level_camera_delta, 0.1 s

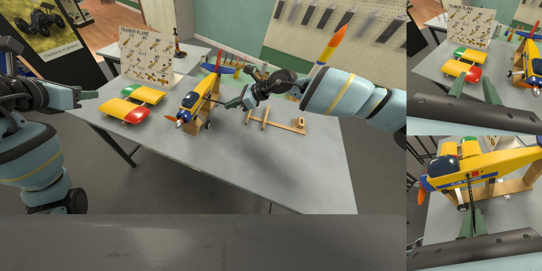R 106 376 443, -66 69 29, 41 0 91, 7. L -347 242 342, 6 56 83, 97 17 -18, 39. Base. Head 0 53. Camera 523, 0 80 60, 100 0 0

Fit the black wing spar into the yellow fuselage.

R478499510500500500493 L500500500 B500500500
